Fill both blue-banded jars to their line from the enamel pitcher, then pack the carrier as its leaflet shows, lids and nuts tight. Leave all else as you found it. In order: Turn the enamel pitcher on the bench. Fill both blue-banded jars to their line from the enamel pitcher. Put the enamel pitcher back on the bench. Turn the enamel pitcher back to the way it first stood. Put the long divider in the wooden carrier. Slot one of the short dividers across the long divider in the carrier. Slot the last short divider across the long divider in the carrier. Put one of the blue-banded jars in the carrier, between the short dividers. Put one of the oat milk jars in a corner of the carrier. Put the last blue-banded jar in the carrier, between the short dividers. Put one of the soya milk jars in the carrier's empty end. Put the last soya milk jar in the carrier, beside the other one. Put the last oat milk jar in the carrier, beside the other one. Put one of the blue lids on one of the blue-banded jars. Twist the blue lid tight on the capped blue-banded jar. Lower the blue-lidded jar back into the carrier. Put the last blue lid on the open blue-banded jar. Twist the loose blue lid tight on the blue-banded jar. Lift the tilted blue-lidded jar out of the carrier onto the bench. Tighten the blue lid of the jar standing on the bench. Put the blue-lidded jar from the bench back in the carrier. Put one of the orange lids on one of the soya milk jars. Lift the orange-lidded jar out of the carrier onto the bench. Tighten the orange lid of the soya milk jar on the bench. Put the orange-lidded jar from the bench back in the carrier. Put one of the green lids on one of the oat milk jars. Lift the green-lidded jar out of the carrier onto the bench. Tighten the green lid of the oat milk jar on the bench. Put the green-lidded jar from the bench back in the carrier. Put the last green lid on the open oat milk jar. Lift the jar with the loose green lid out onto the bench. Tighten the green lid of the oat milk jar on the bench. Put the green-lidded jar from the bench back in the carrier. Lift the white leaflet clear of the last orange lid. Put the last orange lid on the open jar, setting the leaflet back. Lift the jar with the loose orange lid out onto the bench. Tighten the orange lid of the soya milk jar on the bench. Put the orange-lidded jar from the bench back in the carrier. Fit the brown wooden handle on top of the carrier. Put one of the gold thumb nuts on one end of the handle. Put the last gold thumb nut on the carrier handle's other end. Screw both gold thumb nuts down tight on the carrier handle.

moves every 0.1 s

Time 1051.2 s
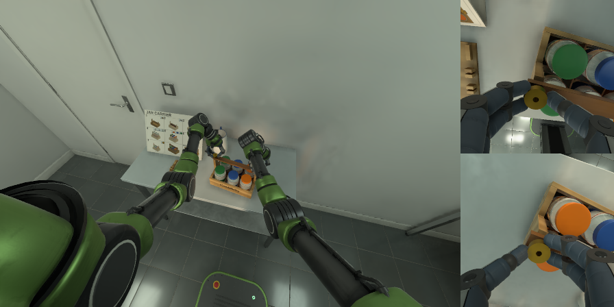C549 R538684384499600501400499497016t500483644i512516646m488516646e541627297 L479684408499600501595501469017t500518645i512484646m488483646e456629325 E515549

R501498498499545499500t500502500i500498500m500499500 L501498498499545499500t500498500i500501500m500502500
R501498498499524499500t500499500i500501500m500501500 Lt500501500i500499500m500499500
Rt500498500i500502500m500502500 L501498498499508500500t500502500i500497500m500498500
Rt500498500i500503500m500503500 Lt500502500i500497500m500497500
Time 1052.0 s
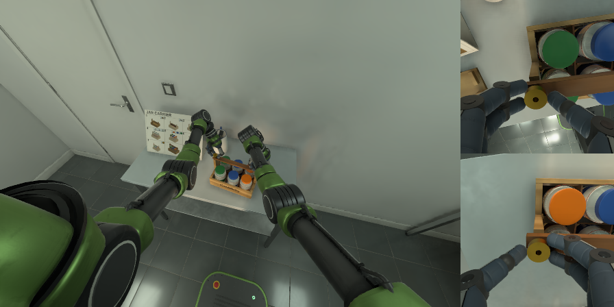C549 R538684384501600500404501527023t500480645i512520647m488520646e540618304 L480683408500600500582500442024t500521645i512480646m488480647e457621331 E515549

R500499499500478501500t500498500 L500499499500478500500t500502500i500499500
R501499499500457501500i500501500m500502500 L500499499500457501500i500499500m500499500
R500500498501441500500 L501499498500441500500i500499500
R501499497501436499500 L501498497501435500500
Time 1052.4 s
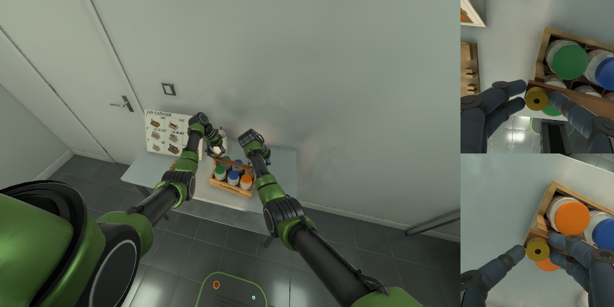C549 R538684384499600500402499478026t500478645i512521647m488521646e541626297 L479684408500600500599500488026t500523645i512479646m488479647e456628325 E515549

R501499497501434499500 L501498497501434500500
R501499498501434499500 L501499498501434500500
R502499499501434500500 L501499499500434500500
R502499500501438500500t500503501i500496500m500497501 L502500500501438499500t500496500i500504500m500505500
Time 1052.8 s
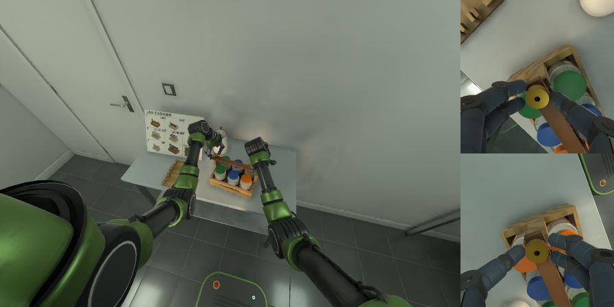C549 R538684384500600500446500416027t500478645i512521647m488522646e545638286 L479683408500600499579501562026t500523645i512479646m488479647e456639313 E515549

R501499500501456500500t500504501i500495500m500496501 L502499500501456499500t500495500
R501499500501477500500t500505500i500495500m500496500 Lt500495500i500504500m500505500
Rt500502499i500498499m500498499 Lt500498500i500501500m500502500
Rt500505498i500496499m500496499 Lt500496498i500503499m500504498
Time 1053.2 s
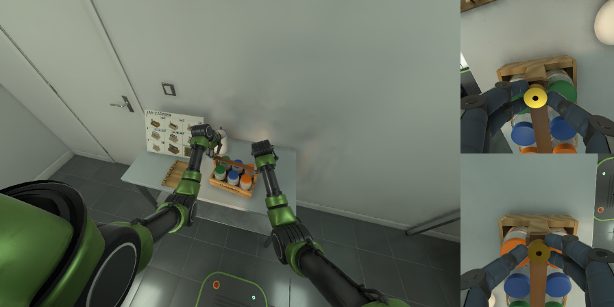C549 R538684385500600500473500404019t500481646i512517647m488518646e548641283 L479683408501600500558499582019t500519646i512482647m488482647e457642309 E515549

Rt500509497i500494498m500494498 Lt500492497i500506498m500507497
R500499498500504500500 L500499499500503501500t500491496i500507497m500507497
R500499498500522500500i500493498 L500498498500521501500i500507498m500507498
R500499497500542500500m500494498 L500498498500542501500m500507498
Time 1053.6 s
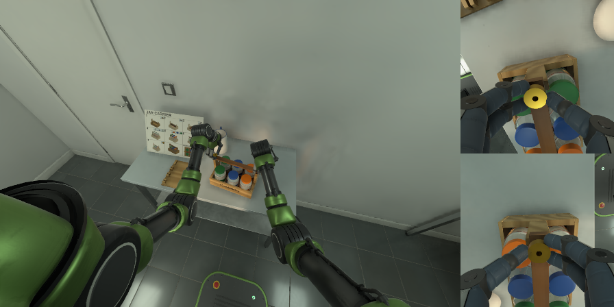C549 R538684385500600500461500408017t500483645i512516646m488517646e547640283 L479684408500600500567500574017t500518645i512483646m488484646e457642309 E515549

R500499497500558500500t500508497 L500498498500559500500
R500499498500565500500t500509497i500493498m500494498 L500498498500565499500
R500499498500567500500i500494498 L500498498500567499500
R500499498500567500500 L500498499500567499500
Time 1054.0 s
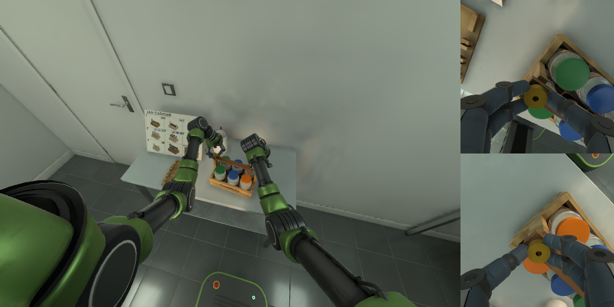C549 R538684384499600500409499459016t500483645i512515646m488516646e543633291 L479684408499600500600501508017t500518644i512483646m488484646e456635318 E515549

R500499498500567499500 L500498499500567499500
R501498498500563499500t500507498i500495499m500496499 L500498499500563499500t500494498i500505498m500505498
R501498498499545499500t500502499i500498499m500499499 L501498499499545499500t500498500i500502500m500502500
R501498499499524500500t500499500i500501500m500501500 L501498499499524499500t500501500i500499500m500499500
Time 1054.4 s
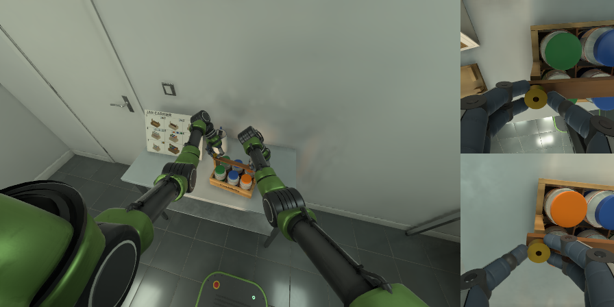C549 R538684384500600501403500523018t500482645i512516646m488517646e540620302 L479684408500600501584500446018t500519645i512483646m488484647e457623330 E515549

Rt500498500i500502500m500502500 Lt500502500i500497500m500498500
R501498498500502500500t500497500i500504500m500504500 Li500497500m500497500
Rm500503500
L501498497
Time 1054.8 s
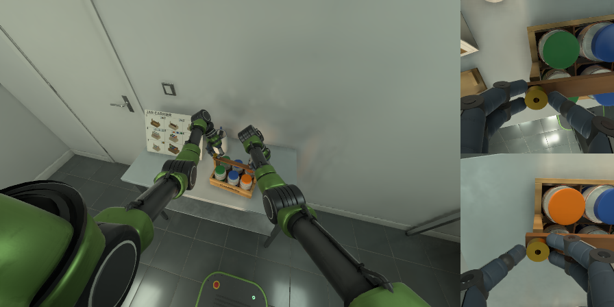C549 R538683384500600501404500526024t500478645i512519646m488520646e540618304 L480684408501600500582500443023t500521645i512480646m488481647e457621331 E515549

Ri500502500m500501500
R501499498500497500500t500499500 L501498498500497500500
R501500499500479500500m500501500 L500499498500479501500i500499500m500498500
R501500499500457500500i500501500 L500499499500457501500t500501500
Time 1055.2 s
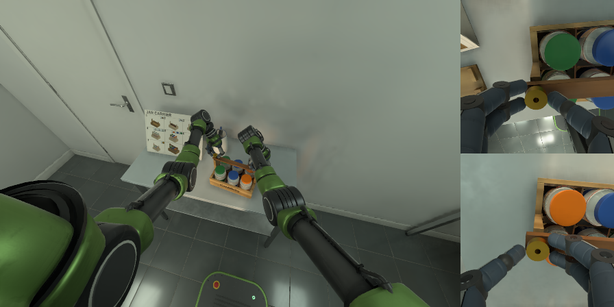C549 R538684384500600500401500514026t500478645i512521646m488521646e540619303 L479683408500600500588500453024t500521645i512480646m488480647e457622330 E515549

R501500498500441500500 L500499498500441500500i500499500
R501498497501435500500m500501501 L501498498501435499500t500501500
R501498497501434500500 L501498497501434499500
R501499498501434499500 L501499498500434500500t500501500
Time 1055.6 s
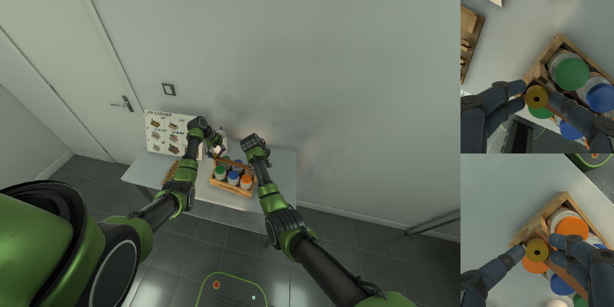C549 R538683384499600500418499442027t500477645i512521647m488522647e543633291 L479683408500600500596500527026t500522645i512479646m488479647e456635319 E515549

R502500499501434499500 L501500499500434500500
R502500500501438499500 L502500500501438500500
R501499500501456500500 L502499500501456500500
R501498500501477500500 L501498499501477500500
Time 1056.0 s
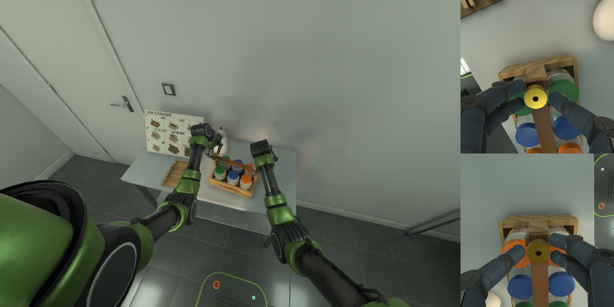C549 R538683385501600500470500405027t500477645i512521647m488522647e547640283 L479683409500600500560500580026t500522645i512479646m488479647e457642310 E515549

hold
hold
hold
hold
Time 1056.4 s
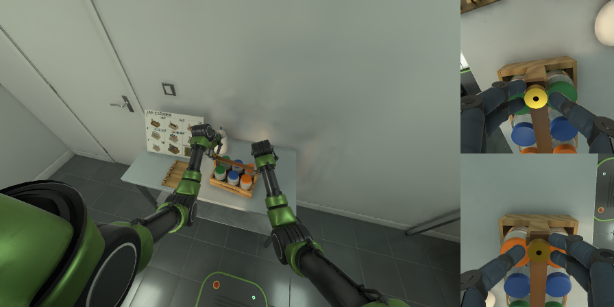C549 R538683385501600500473501404027t500477645i512521647m488522647e548641283 L479683408500600500558500582026t500522645i512479646m488479647e458642309 E515549

hold
R501500497
hold
hold
R500499498
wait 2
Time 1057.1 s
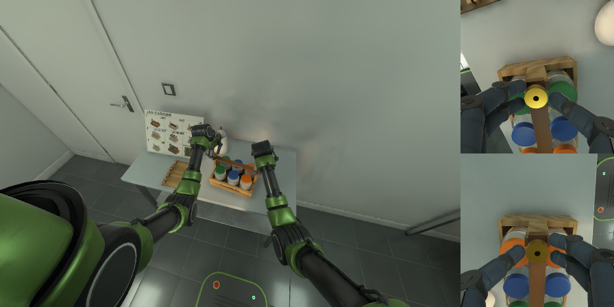C549 R538684384500600501473501404027t500477645i512521647m488522647e548641282 L479683408500600500558500582026t500522645i512479646m488479647e458642309 E515549

Rt500505500i500495500m500494500 L501499499t500496500i500504500m500505500
hold
Rt500505500i500495500 Li500504500m500505500
Rt500502499i500500499m500499499 Lt500501500i500501500m500501500
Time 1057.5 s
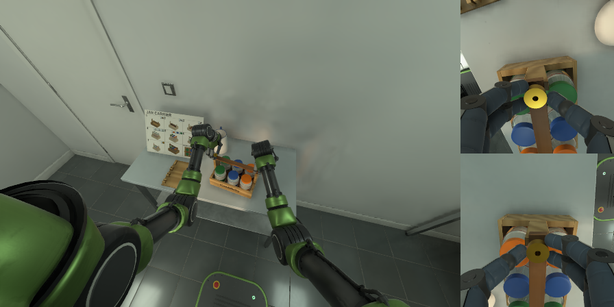C549 R538684384500600501473501404019t500480646i512517647m488517647e548641282 L479683408500600500558500582020t500519645i512482647m488483647e458642309 E515549

Rt500505498i500498499m500497498 Lt500497499i500503499m500503499
Rt500508496i500496498m500495497 Lt500494498i500505498m500505498
Rt500509496i500495498m500495498 Lt500492497i500507497m500507497
Rt500510497i500495499m500494499
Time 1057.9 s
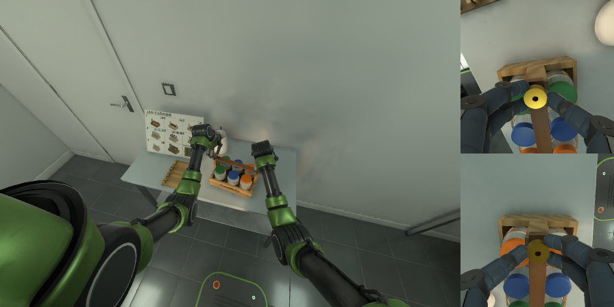C549 R538684384500600500473501404017t500482645i512516645m488516646e548641282 L479683408500600500558500582017t500518644i512483646m488484646e458642309 E515549

R500498498500511501500i500495499 L500499498500511500500t500493498i500507498m500507498
R501498498500532501500 L500499498500532500500
R501499497500552501500t500509497m500494498 L500498498500552500500t500496499i500505499m500504499
R501499498500563500500 L501499498501563500500
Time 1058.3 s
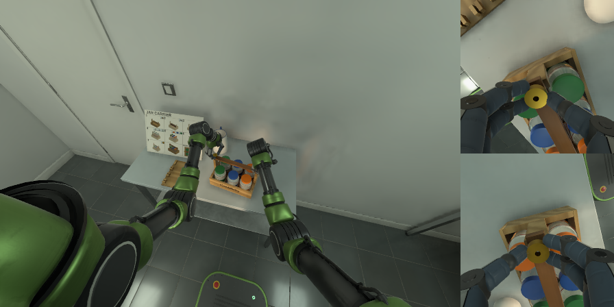C549 R538684384499600500439499421016t500481645i512515646m488515646e546639285 L479684408499600500584501554017t500518644i512483646m488485646e456640312 E515549

R501499498500566499500 L501498498501566499500t500494499
R500499498500567499500 L501498498500566499500t500493498i500506498m500504498
R501499498500567499500 L501498498499566499500t500492497i500507498m500505498
R501498498500567500500 L500499499499567500500
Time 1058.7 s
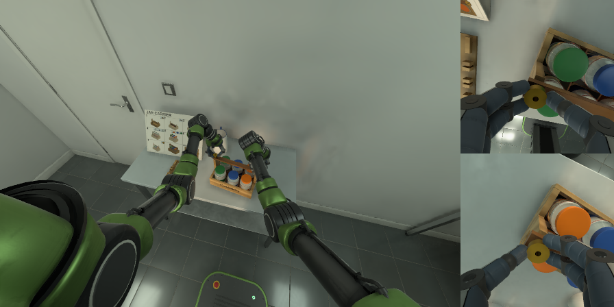C549 R538684384499600501401499487016t500482645i512515646m488515646e542629295 L479684408500600501598500479016t500517644i512483646m488485646e456631323 E515549

R501498498499555499500t500504499i500498499m500497499 L501498498500555499500t500497499i500503499m500503499
R502498498499535499500t500499500i500499500m500499500 L501498498500534499500t500500501i500499500m500500501
Rt500498500i500501500m500501500 L501498498t500502500i500498500m500498500
Rt500497500i500503500m500503500 L501498498499504501500t500503500i500496500m500497500
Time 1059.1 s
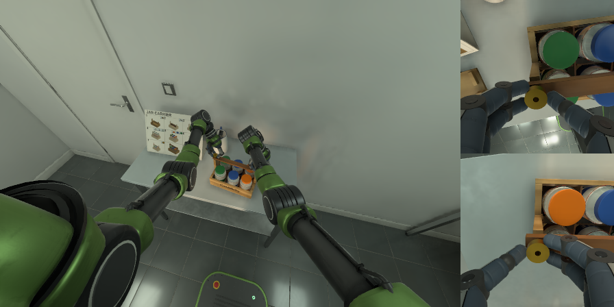C549 R538684384500600500404500527020t500480645i512516646m488517646e540618303 L480683408501600501582500443020t500519645i512482646m488483646e457622331 E515549

Ri500503500m500503500
Li500498500
Ri500501500 L501499497500500500500t500501500i500499500m500498500
Ri500501500 Lm500498500
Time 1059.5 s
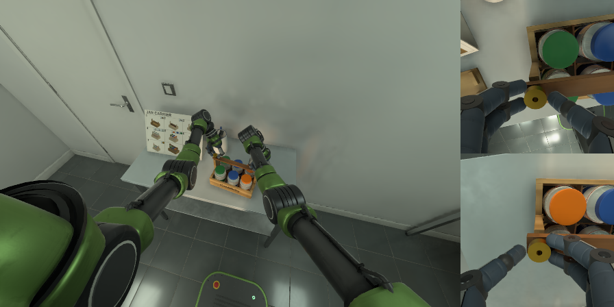C549 R538684384500600500404500527024t500478645i512519646m488519647e540618304 L480683408500600500582500442024t500521645i512479646m488480646e457621331 E515549

R500499498500488500500 L500499498500488500500
R500499498500467500500 L500499499500467500500t500501500
R500499498500448500500 L500499499500448500500m500499500
R501499498500438500500i500501500m500502500 L501499498500438500500i500499500
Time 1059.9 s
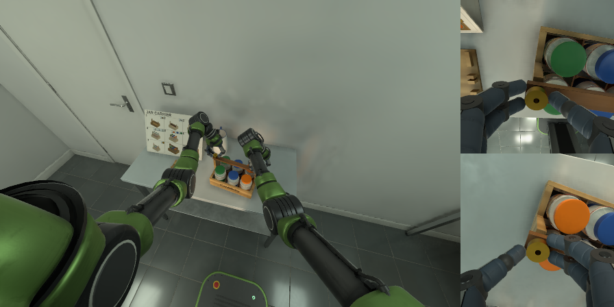C549 R538684384500600500401500488024t500478645i512519646m488519647e541625298 L479683408500600500598500478026t500522645i512479646m488479646e456627326 E515549

R501498497501435500500 L501498498500435500500
R501499498501434500500i500502500m500502500 L501499498501434500500
R501499498501433500500t500499500 L501499499501434500500
R501500499501434500500 L501500499501434500500
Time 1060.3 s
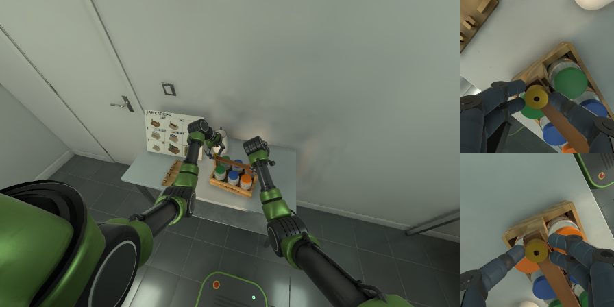C549 R538683384500600499439499421026t500478645i512521646m488521647e545637287 L479683408500600499585501553026t500522645i512478646m488479646e456638315 E515549

R502500500501446499500t500504500i500496500m500495500 L501499499501446499500t500496500i500504500m500505500
R501499500502467500500 L502499499501466500500
R501499499501486500500m500495500 Li500504500
Rt500501500i500501501m500499500 Lt500501500i500500501m500501500
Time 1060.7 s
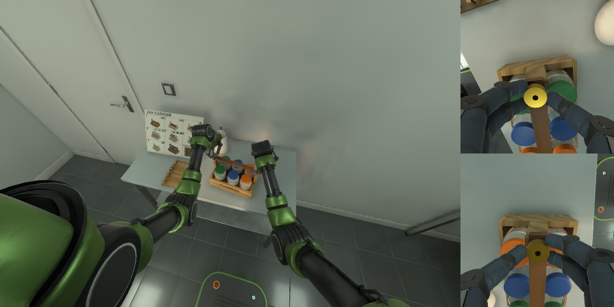C549 R538683384500600501473501404020t500480646i512517646m488517647e548641282 L479683409500600500557500582019t500519645i512481647m488483646e458642309 E515549

Rt500504499i500499500m500498499 L500499499t500497499i500503499m500502499
Rt500505498i500498499m500497498 Lt500496499i500504499m500503499
R501499498500512500500t500504498i500498499m500498499 L500499498500512500500t500495499m500504499
R501499498500532501500t500505498i500498499m500497499 L500499498500533500500t500496499i500504499m500504499
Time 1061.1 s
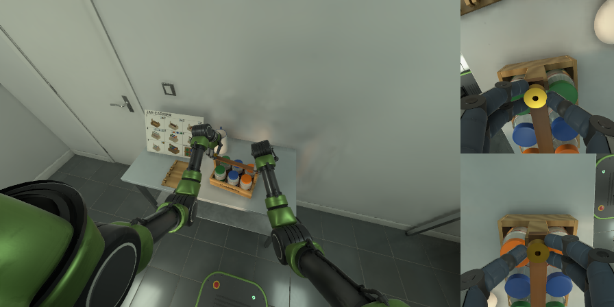C549 R538684384500600500467500406019t500481645i512517646m488516646e548641282 L479683408500600500563500578017t500517645i512482646m488484646e458642309 E515549

R501499498500552501500t500506499i500498500 L500499498500552500500
R500499498500563500500t500507498i500497499m500496499 L500499498500563500500t500494498i500505499m500504499
R501499498500566499500t500508498i500496499m500495499 L500499498500566499500t500493498m500505499
R501499498500567499500m500494499 L501498498500567499500t500492497i500506498m500506498
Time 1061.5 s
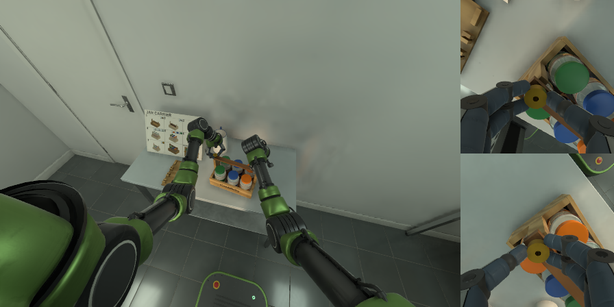C549 R538684384499600501413500450017t500481645i512516646m488516646e544635289 L479684408499600500598501518016t500517645i512483646m488485646e456636317 E515549

R501499498500567500500t500509497i500495499m500494498 L501498498500567499500
R501499498499567500500m500493498 L500498499500567499500
R501498497499554499500t500504499i500497499m500497499 L501498498499555499500t500496499i500503499m500503499
R501498497499533499500t500499500i500501500m500501500 L501498498499534499500t500500501i500499500m500500501
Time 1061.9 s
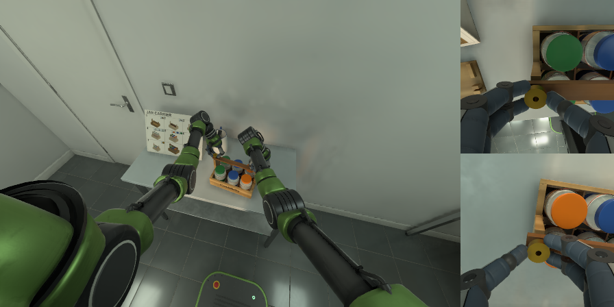C549 R538684384500600501402500520017t500482645i512516646m488516646e541621302 L479684408500600500586500448016t500517645i512484646m488485646e457624329 E515549

Rt500498500i500502500m500502500 Lt500501500i500498500m500498500
R501498498500504500500t500497500i500503500m500503500 Lt500503500i500497500m500497500
Li500497500m500497499
Lm500498500
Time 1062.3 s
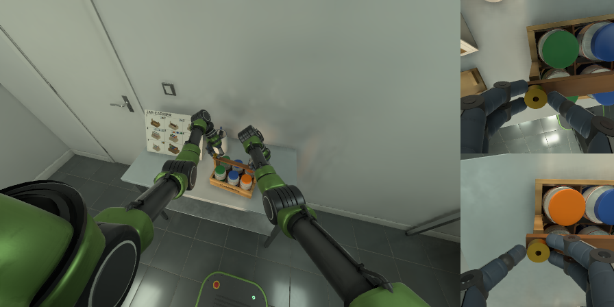C549 R538683384500600501404500527023t500479645i512519646m488519646e540618304 L480683408501600500582499442022t500520645i512481646m488481646e457621331 E515549

Ri500502500m500502500 Li500498500
Rt500499500m500502500
R501500498500488500500 L500499499500488501500
R501500499500467501500 L500499499500468501500
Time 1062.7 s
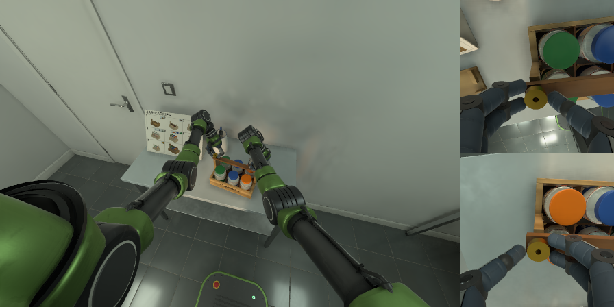C549 R538684384500600500402500521026t500478645i512520646m488521646e540619303 L479684408500600500585500448023t500521645i512479646m488481646e457621331 E515549

R501500498500448500500i500501500 L500499498500448501500m500499500
R501498498500437500500 L501498498501437500500t500501500m500498500
R501498497501434499500 L501498498501434499500
R501499498501434499500 L501498498501434499500m500499500
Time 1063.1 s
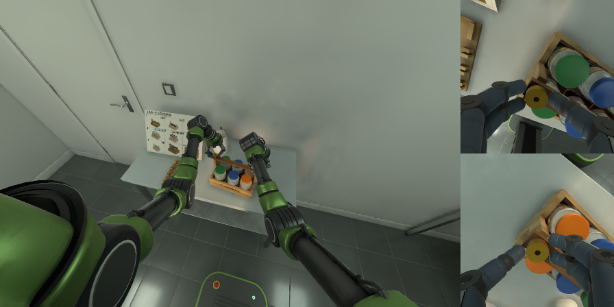C549 R538683384500600500413500451027t500477645i512521646m488521646e543632292 L479683408500600500598500517025t500521645i512479646m488479646e456633320 E515549

R501500499501434500500 L501499498500434499500
R501500499501434500500 L501499499500434500500t500501500
R501499500501446500500 L502499500501446500500
R501499499501467500500 L502499500501467500500
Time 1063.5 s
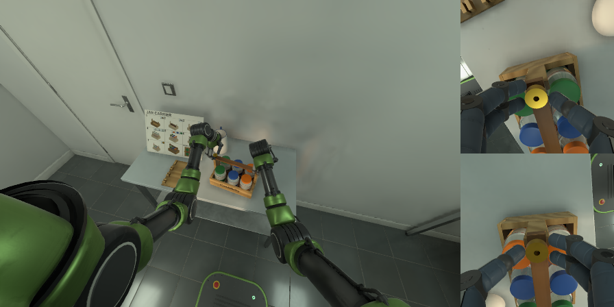C549 R538684384500600500467500406027t500477645i512521646m488521646e547640283 L479683409500600500563500578026t500522645i512479646m488479646e457641310 E515549

R501499499501486500500
hold
R500499499
hold
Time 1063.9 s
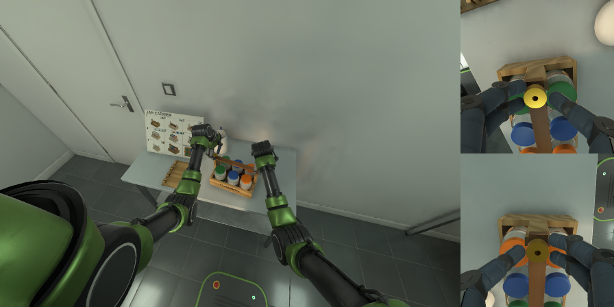C549 R538684384500600501474501404027t500477645i512521646m488521646e548641282 L479683409500600500558500582026t500522645i512479646m488479646e458642309 E515549

hold
Rt500504500i500497500m500496500 Lt500497500i500503500m500504500
Ri500496500m500495500 Lt500496500i500504500m500505500
Rt500505500
Rt500499500i500496500m500497500 Lt500501500i500499500m500501500
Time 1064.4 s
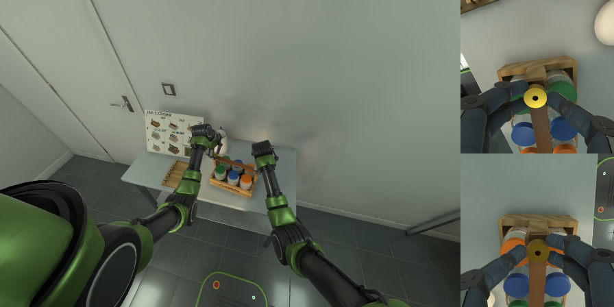C549 R538683384500600501473501404020t500480646i512518646m488517647e548641282 L479683409500600500558500582020t500519645i512482646m488483647e458642309 E515549

Rt500503499i500499500m500499499 Lt500498499i500502499m500502499
Rt500507497i500498499m500496498 Lt500495498i500504498m500504498
Rt500510496i500496498m500494498 Lt500492497i500507498m500506498
Lt500495498i500504499m500505498
